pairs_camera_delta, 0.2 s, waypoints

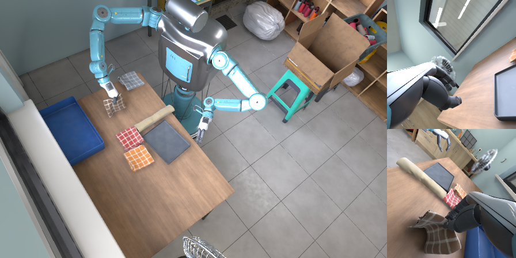R -465 -170 1611, -13 48 87, 58 74 -33, 0, tips 14 36 126, 21 49 125, 4 50 125. L 30 62 1573, -24 91 35, 8 -34 94, 28, tips 15 -25 125, 21 -68 125, 4 -68 125. Base. Camera 1505, 13 -48 -87

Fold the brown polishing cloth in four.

R: position x=-6 y=-5 z=+8 rotation rx=-1.4 ry=+0.6 rz=-0.5 thumb thumb_x=+4 thumb_y=+26 thumb_z=-10 index index_x=-1 index_y=-15 index_z=-6 middle middle_x=+0 middle_y=-6 middle_z=-3 | L: position x=+0 y=+0 z=+0 grip=+1 thumb thumb_x=+0 thumb_y=+1 thumb_z=+0 index index_x=+0 index_y=+0 index_z=+0 middle middle_x=+0 middle_y=+0 middle_z=+0 | base forward=+0 left=+0 turn_left=+0.0
